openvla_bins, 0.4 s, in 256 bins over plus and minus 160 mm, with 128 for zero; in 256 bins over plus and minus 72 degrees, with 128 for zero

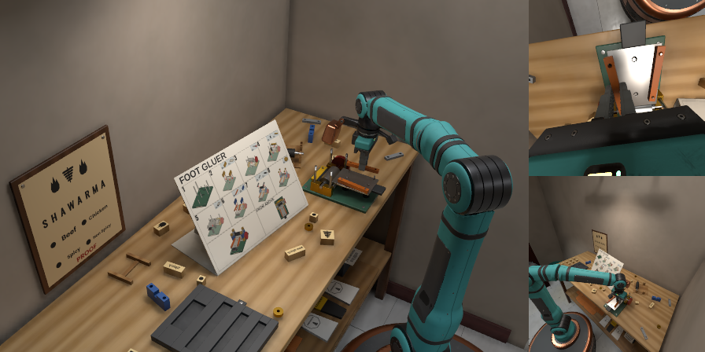R 324 -35 1794, -2 81 58, -43 52 -74, 12. Base. Camera 1110, 2 -81 -58

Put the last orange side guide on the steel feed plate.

128 131 129 128 128 128 0 128 128 128
